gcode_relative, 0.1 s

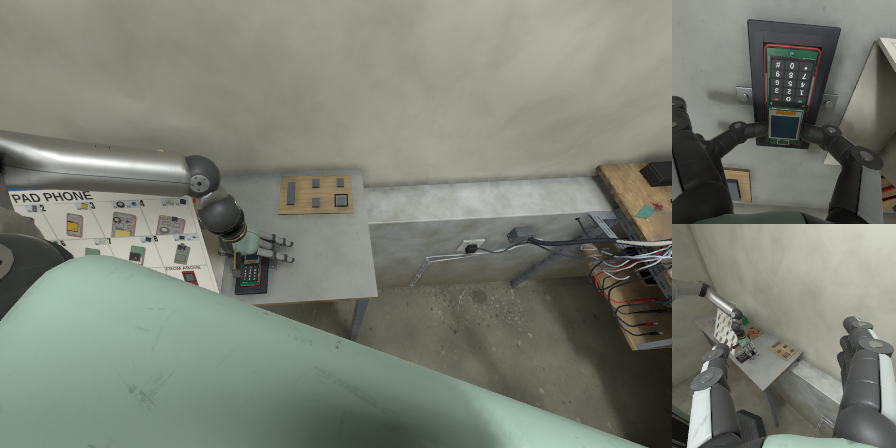R 400 -291 553, 42 90 -15, 91 -42 2, 126, tips 0 -75 145, 23 74 147, 0 74 147, -23 74 147. L 349 333 32, 6 0 -100, -38 92 -2, 33, tips 0 26 129, 23 -102 129, 0 -24 131, -23 -99 132. Base. Head 19 60. Camera 116 21 753, 47 16 -87, 32 -95 0

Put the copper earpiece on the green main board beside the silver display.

T2 G91 G1 X10.7 Y4.5 Z4.6 A0.0 B0.1 C0.5 S24.4
T2 M100 (middle) 0.0 1.7 0.0
